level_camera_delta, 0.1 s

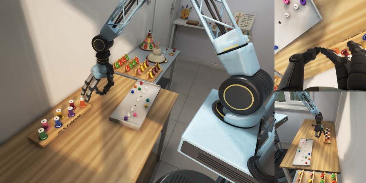R -158 583 801, -6 100 -4, -84 -7 -53, 0, tips 0 -14 175, 30 94 176, 0 10 178, -30 97 176. Camera 713, 4 58 81, 100 -6 0

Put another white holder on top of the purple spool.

R452500476500500501499t500509496i500500500m500486494r500500500
